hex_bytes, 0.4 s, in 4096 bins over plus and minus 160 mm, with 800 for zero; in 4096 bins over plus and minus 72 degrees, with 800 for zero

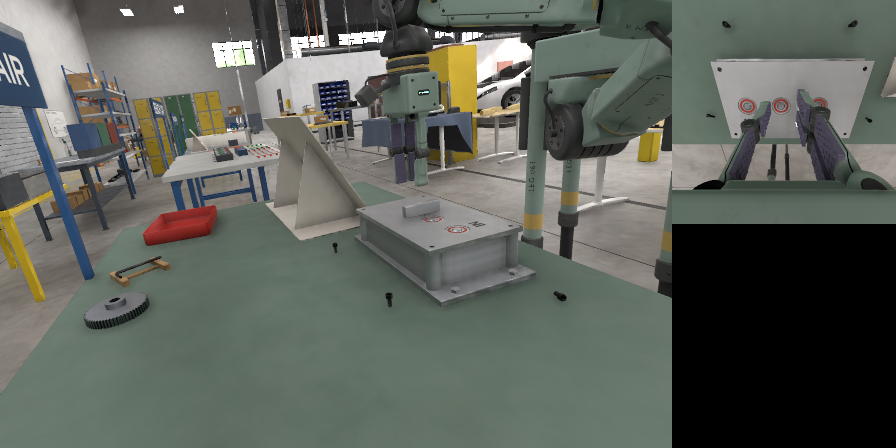R 112 121 601, 0 100 0, -32 0 95, 34. Base. Camera 1139, -4 30 95, 99 12 0

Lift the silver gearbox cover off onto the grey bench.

6D392D9558038027F8B87800800800
